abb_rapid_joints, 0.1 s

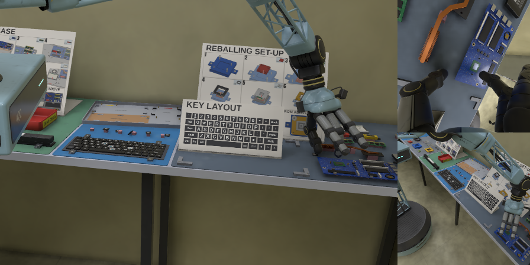R joints -22 71 12 56 140 -54 -50, 910 335 42, 25 -27 -93, 13 -94 31, 72, tips 0 -49 176, 30 124 157, 0 46 178, -30 125 157. Torso joints 539. Camera 330 -729 501, 18 92 -35, 98 -17 6
MoveAbsJ [-22.5,71.3,11.6,55.7,139.6,-53.8,-49.6], vmax, fine, tool0;
g_MoveTo 71.8;
Set_thumb [0.0,-48.7,176.0];
Set_index [30.3,124.5,157.2];
Set_middle [0.0,46.5,177.9];
Set_ring [-30.3,124.5,157.2];
Set_torso [538.8];

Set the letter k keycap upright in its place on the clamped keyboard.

MoveAbsJ [-21.8,70.6,12.1,57.6,139.9,-53.1,-49.3], vmax, fine, tool0;
g_MoveTo 72.3;
Set_thumb [0.0,-49.4,176.1];
Set_index [30.3,124.7,157.2];
Set_middle [0.0,46.8,177.9];
Set_ring [-30.3,124.8,157.2];
